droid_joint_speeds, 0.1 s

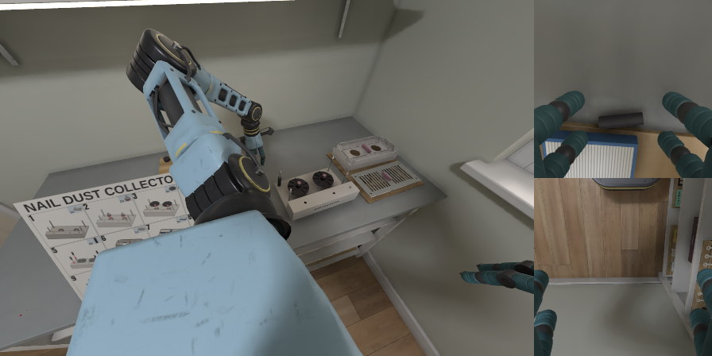R joints 108 22 -87 99 108 -97 -12, 411 -21 275, 0 0 -100, 0 100 0, 112, tips 19 -66 131, 19 66 131, -19 66 131, -19 -66 131. L joints 38 120 -84 96 117 -48 63, 200 639 51, 3 0 -100, 11 -99 0, 60, tips 18 38 131, 19 -38 131, -19 -38 132, -19 38 131. Torso joints 700. Base. Head 72 49. Camera 76 77 577, 20 63 -75, 95 -30 0

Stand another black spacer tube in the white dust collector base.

[0.00, 0.00, 0.00, 0.00, 0.00, 0.00, 0.00, 0.00, 0.000, 0.000, 0.000, 0.000, 0.000, 0.000, 0.000, 0.000, 0.000, 0.000, 0.000, 0.000, -0.06, -0.08, -0.12, -0.01, -0.07, 0.25, 0.21, 0.46, 0.000, 0.000, 0.000, 0.000, 0.000, 0.000, 0.000, 0.000, 0.000, 0.000, 0.000, 0.000, 0.000, 0.000, 0.000, 0.00, 0.00, 0.00]
